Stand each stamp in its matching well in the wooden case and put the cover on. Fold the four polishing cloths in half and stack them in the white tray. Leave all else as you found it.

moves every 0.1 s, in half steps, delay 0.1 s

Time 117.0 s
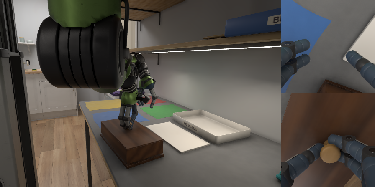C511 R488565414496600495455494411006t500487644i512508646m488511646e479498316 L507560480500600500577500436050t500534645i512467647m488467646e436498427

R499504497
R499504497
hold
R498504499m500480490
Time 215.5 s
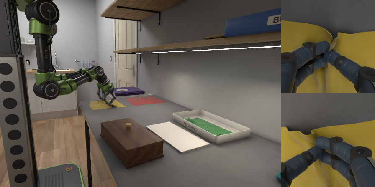C511 R442579553500600500408500461000t500488641i512492643m488492643e376540478 L425578594500600500592500539000t500503644i512494646m488493645e325540580

R498478499 L498480499501500498500
R498478499 L498480499
R498478499501498498500 L498480499501500498500
R498480499 L498480499501500498500
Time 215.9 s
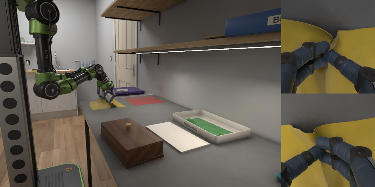C511 R442576553501600501408502461000t500488641i512492643m488492643e376540478 L425576594501600500592499539000t500503644i512494646m488493645e325540580

R498484499501500498500 L498484499
R498486499 L498488499501500498500
L498492499
R500494500 L499494497
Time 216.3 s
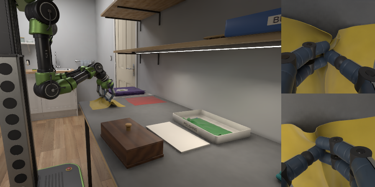C511 R442573553502600501408503461000t500488641i512492643m488492643e376540478 L425573594502600501592498539000t500503644i512494646m488493645e325540580

hold
hold
L500498500
hold
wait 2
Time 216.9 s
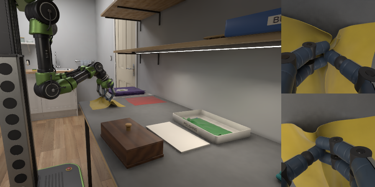C511 R443572553502600501408503461000t500488641i512492643m488492643e376540479 L425572594503600501592497539000t500503644i512494646m488493645e325540580

L498500499
hold
L497500501
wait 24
R498494499501500498500 L499494497501500498500
R498488499 L499488497
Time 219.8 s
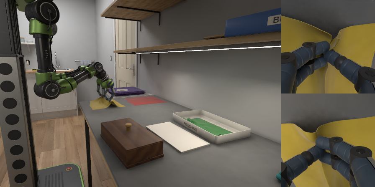C511 R443572553502600501408503461000t500488641i512492643m488492643e376540479 L425573594503600501592497539000t500503644i512494646m488493645e325540580

R498478499502500496500 L499478497502500496500
R498468499502500494500 L498470499502500494500
R498460499503500493500 L499462497502500494500
R496456498503500493500 L499456497503500493500
